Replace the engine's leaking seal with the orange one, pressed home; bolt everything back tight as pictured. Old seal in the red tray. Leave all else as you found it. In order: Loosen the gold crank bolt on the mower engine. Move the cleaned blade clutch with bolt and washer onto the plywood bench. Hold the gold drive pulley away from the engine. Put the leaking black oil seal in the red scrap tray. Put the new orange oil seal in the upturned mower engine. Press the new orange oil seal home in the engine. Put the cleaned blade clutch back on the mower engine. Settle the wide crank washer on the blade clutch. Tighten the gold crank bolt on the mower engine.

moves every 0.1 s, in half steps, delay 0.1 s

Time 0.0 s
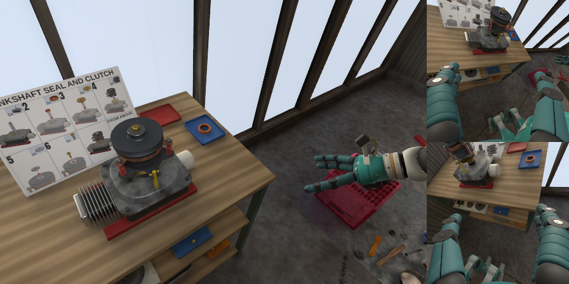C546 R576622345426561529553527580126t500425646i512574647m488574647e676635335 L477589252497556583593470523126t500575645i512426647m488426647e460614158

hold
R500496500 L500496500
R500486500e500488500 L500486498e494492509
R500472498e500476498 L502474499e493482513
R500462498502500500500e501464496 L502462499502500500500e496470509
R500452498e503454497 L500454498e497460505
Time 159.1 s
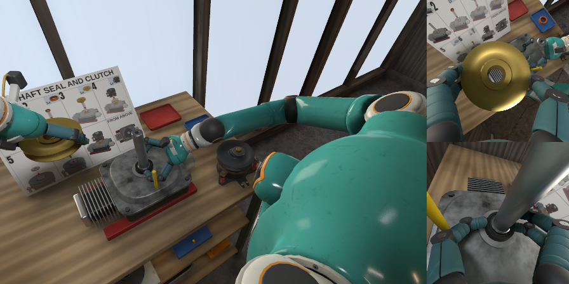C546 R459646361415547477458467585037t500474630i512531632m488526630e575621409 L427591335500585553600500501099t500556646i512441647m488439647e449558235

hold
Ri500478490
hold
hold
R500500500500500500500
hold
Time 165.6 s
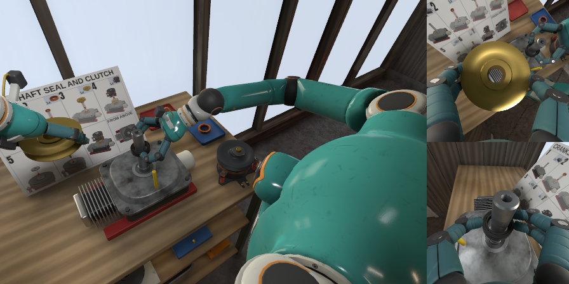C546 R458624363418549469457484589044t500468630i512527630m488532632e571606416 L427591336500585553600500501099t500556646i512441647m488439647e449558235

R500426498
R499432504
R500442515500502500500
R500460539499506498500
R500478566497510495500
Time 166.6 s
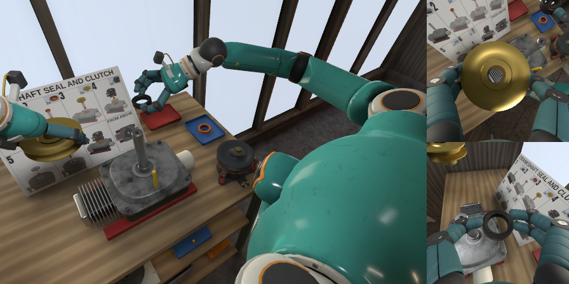C546 R457603387418553478468489594044t500468630i512527630m488532632e575590422 L427591336500585553600500501099t500556646i512441647m488439647e449558235

R498532598497516495500
R498546592497516495500
R497556586497516495500
R497564578499514496500
R497572571500514494500
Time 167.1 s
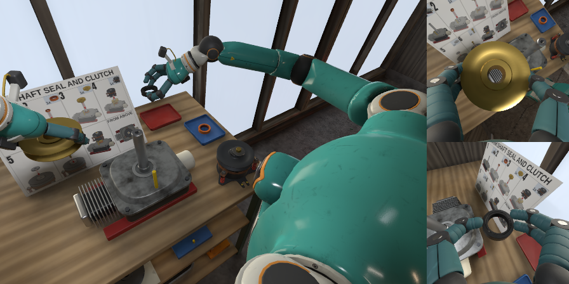C546 R457614414418556488481494598044t500468630i512527630m488532632e578593423 L427591336500585553600500501099t500556646i512441647m488439647e449558235

R498580565500514494500
R499584562501514494500
R500586560503514495500
R500584560503514495500
R501584560504516493500
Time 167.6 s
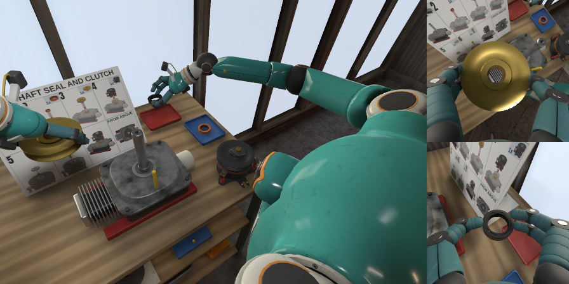C546 R456636432421561498493494600044t500468630i512527630m488532632e576600420 L427591336500585553600500501099t500556646i512441647m488439647e449558235

R501582562506516493500
R500578566506516493500
R500576566506518493500
R500564560505516495500
R500552549505514495500
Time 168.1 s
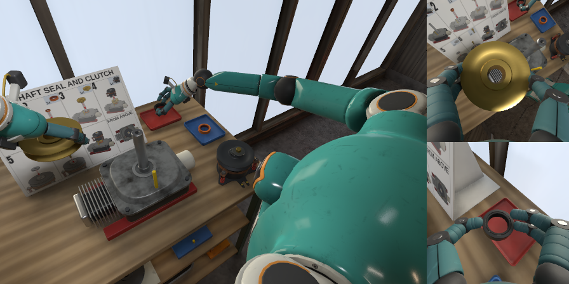C546 R456658450425566512507490599044t500468630i512527630m488532632e568607414 L427591336500585553600500501099t500556646i512441647m488439647e449558235

R501544529
R500538510
R500524502
hold
hold
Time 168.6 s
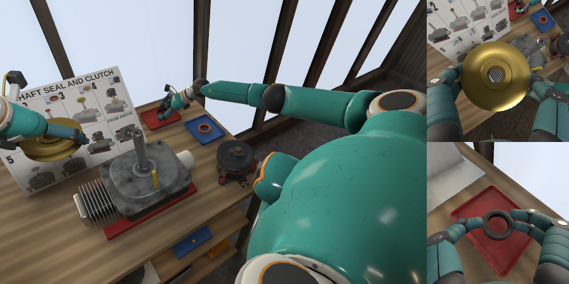C546 R456669456428567518512487598044t500468630i512527630m488532632e558609406 L427591336500585553600500501099t500556646i512441647m488439647e449558235

hold
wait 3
R502502500
R502506500
R500510498
R500512498
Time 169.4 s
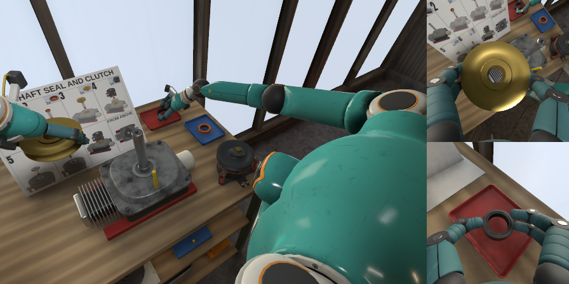C546 R456670457428567518513487598044t500468630i512527630m488532632e558609406 L427591336500585553600500501099t500556646i512441647m488439647e449558235

R500512500
R502510500
R500508500
R500510502
R498510501
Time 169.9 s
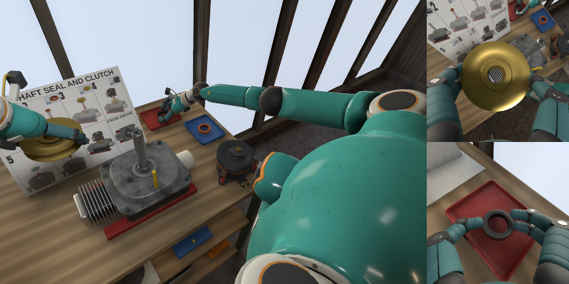C546 R457673457428567518512487598044t500468630i512527630m488532632e555610403 L427591336500585553600500501099t500556646i512441647m488439647e449558235

R500510500
R502510499
R502508499
R500500500
hold
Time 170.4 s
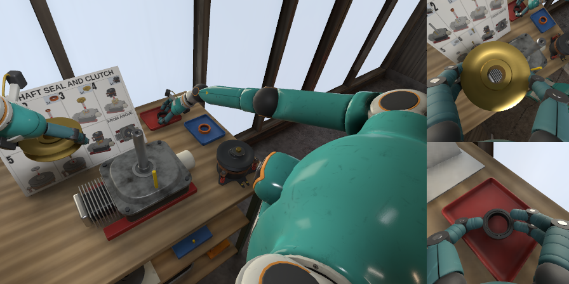C546 R456675456427566518513487598044t500468629i512527630m488532632e550608399 L427591336500585553600500501099t500556646i512441647m488439647e449558235

hold
hold
hold
hold
R502502500t500501500m500497499
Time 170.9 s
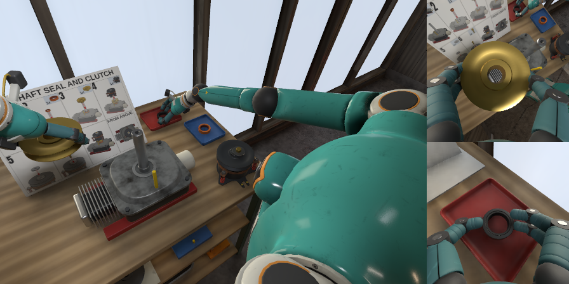C546 R456675457428567518512487598044t500468629i512527630m488532632e550608399 L427591336500585553600500501099t500556646i512441647m488439647e449558235

Rm500499500
Rt500499500i500501500m500501501
Rt500498500i500503500m500502504
Rt500496501i500504500m500503505
Rt500495503i500506502m500504506
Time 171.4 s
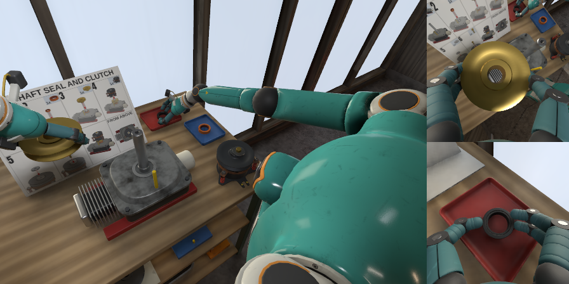C546 R456675457428567518512487598047t500467630i512527630m488534633e550608399 L427591336500585553600500501099t500556646i512441647m488439647e449558235

Rt500490511i500513514m500509511
Rt500490513m500506509
Rt500494509m500504505
Rt500499504i500502503m500502502
Rt500500501m500500499
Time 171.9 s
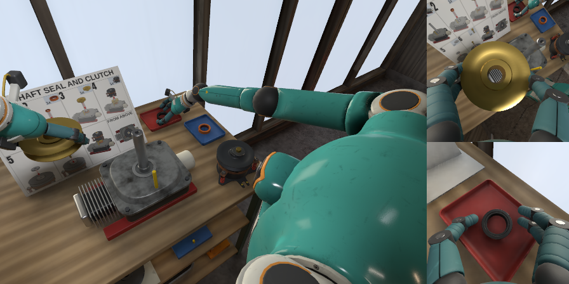C546 R456674457427566518513487598068t500458642i512542644m488543645e550607399 L427591335500584553600500501099t500556646i512441647m488439647e449558235

Rt500501499
Rt500499498
hold
R502506500t500497500
Rt500496501m500500501
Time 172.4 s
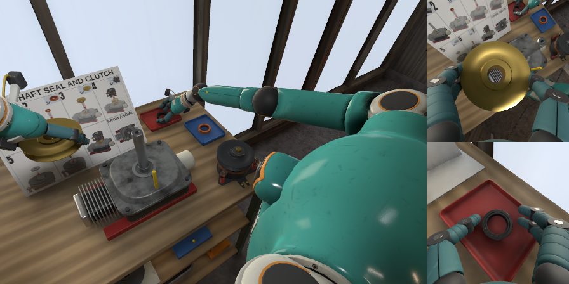C546 R456674457427566518513488598064t500461641i512542645m488543644e550608399 L427591336500585553600500501099t500556646i512441647m488439647e449558235

R501500502e509504506
R500484502t500496502e538508530
R500466500t500496502e553504544
R502456499e548490541
R503458497
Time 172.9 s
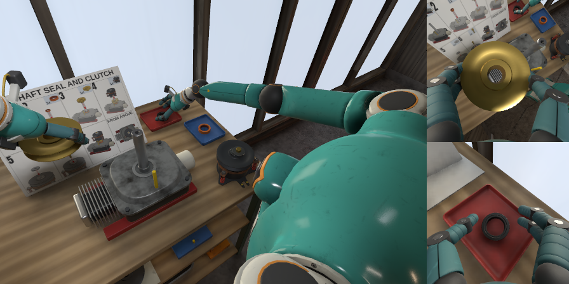C546 R456669457428567518513487598069t500457643i512542645m488543645e556608405 L427591336500584553600500501099t500556646i512441647m488439647e449558235

R501474496
hold
hold
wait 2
Rt500497502i500503501m500503501
Rt500488504i500512503m500512503
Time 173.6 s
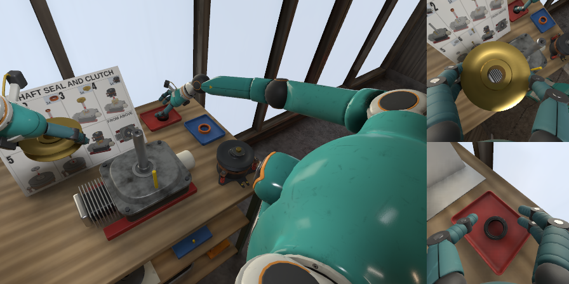C546 R456665457428567518513487598070t500456643i512543645m488543645e561606409 L427591336500585553600500501099t500556646i512441647m488439647e449558235

Rt500478504i500519504m500523503
Rt500477501i500526501m500524501
Rt500481499i500520499m500519499
Rt500489498m500510498
hold
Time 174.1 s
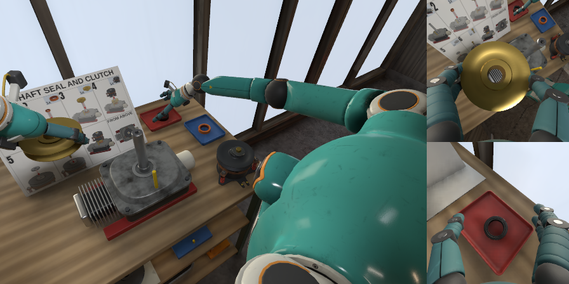C546 R456665457428567518513487598126t500428647i512571647m488572647e561606409 L427591336500585553600500501099t500556646i512441647m488439647e449558235

hold
R519492497500494502500t500502500i500498500m500498500
R541484492497488503500t500511500i500490500m500489500
R568480490497484505500t500512500i500489500m500488500
R582476483498482508500t500510499i500490499m500489499
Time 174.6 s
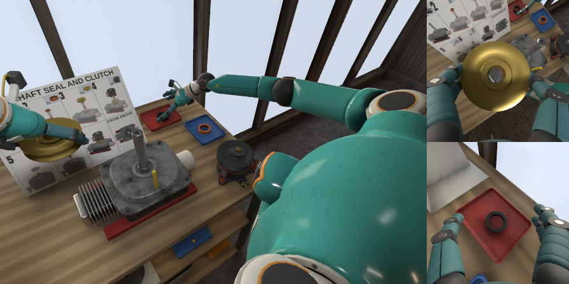C546 R462663455426566513507488599118t500432646i512567647m488567647e568607413 L427591336500585553600500501099t500556646i512441647m488439647e449558235

R594476478500484508500t500507499i500490499m500489499
R597478475502486509500t500506500i500489500m500488500 Lm500536499
R597484473504488507500t500506500i500488500m500487500
R598490471504490507500t500506500i500488500m500488500
R598498469504492507500t500507500i500495500m500495500
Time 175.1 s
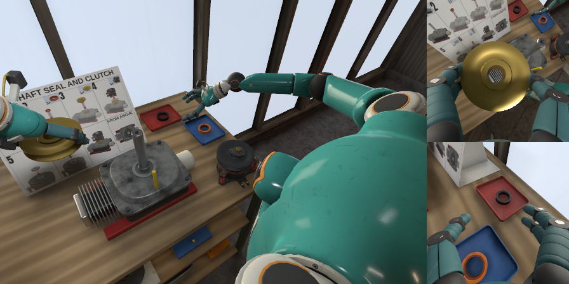C546 R487658449421560505496486599089t500444646i512550647m488549646e600606423 L427591336500584554600500501099t500556646i512441647m488439647e449558235

R595506466502494507500t500508500i500495500m500496500
R587514466501496504500t500509500i500496500
R578516468500496502500t500499500i500498500m500497500
R560516474t500504500i500493500m500492500
R540512481i500499500m500499500
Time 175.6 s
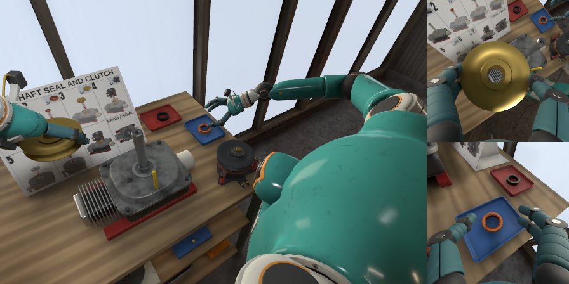C546 R511660441418557503492484598075t500451646i512543647m488543646e626603422 L427591336500584554600500501099t500556646i512441647m488439647e449558235

R519508488m500501500
Rt500503500
hold
R500500500500500502500
hold
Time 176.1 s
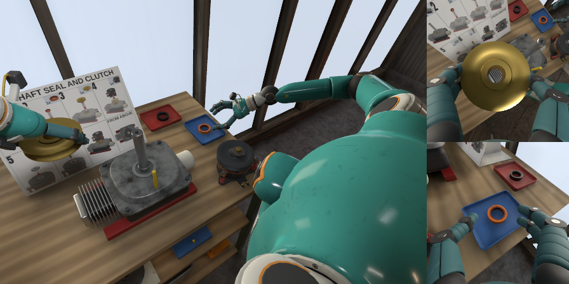C546 R514661439418557502492485598069t500456646i512542647m488542646e631602420 L427591336500585553600500501099t500556646i512441647m488439647e449558235

hold
hold
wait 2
R485510500t500503500i500498500m500497500
R469522500t500513498i500490499m500490499
R461530500t500505500i500496500m500496500
